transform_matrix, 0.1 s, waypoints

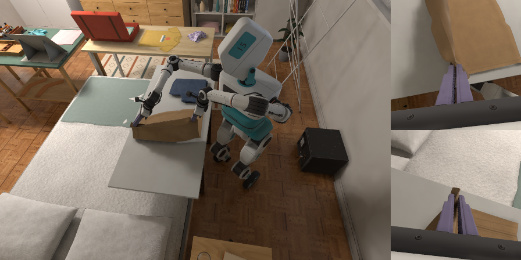R 615 -454 924, 61 -26 -74, -56 -81 -17, 8. L 348 -148 1023, 15 -31 -94, -79 -60 7, 4. Base. Camera 872 529 2039, -37 -47 -80, -75 66 -4
right matrix: 0.561 -0.555 0.614 0.615 -0.517 -0.814 -0.263 -0.454 0.646 -0.170 -0.744 0.924; gripper: 0.008
left matrix: 0.591 -0.793 0.147 0.348 -0.734 -0.605 -0.308 -0.148 0.334 0.074 -0.940 1.023; gripper: 0.004
base: 0.000 0.000 0.000

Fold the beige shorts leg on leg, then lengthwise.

right matrix: 0.562 -0.556 0.613 0.615 -0.517 -0.814 -0.264 -0.454 0.646 -0.169 -0.745 0.923
left matrix: 0.591 -0.793 0.146 0.348 -0.734 -0.604 -0.310 -0.148 0.334 0.076 -0.940 1.023; gripper: 0.005
